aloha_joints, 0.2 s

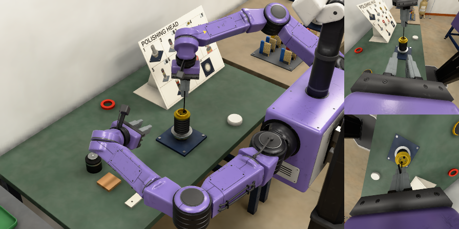R joints 117 4 76 76 86 104 -91, 488 59 218, 0 0 -100, 82 58 0, 3. L joints 95 87 84 99 132 86 -118, 470 303 229, 11 -92 -38, -99 -6 -16, 25. Torso joints 716. Base. Camera -301 1155 1215, 47 -61 -63, -79 -62 1
[1.664, 1.524, 1.466, 1.733, 2.303, 1.496, -2.062, 0.27, 2.037, 0.072, 1.323, 1.320, 1.500, 1.815, -1.584, 0.03, 0.716, 0.000, 0.000, 0.000]

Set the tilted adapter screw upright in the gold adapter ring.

[1.664, 1.523, 1.466, 1.732, 2.303, 1.496, -2.062, 0.27, 2.040, 0.073, 1.317, 1.324, 1.509, 1.804, -2.173, 0.00, 0.716, 0.000, 0.000, 0.000]
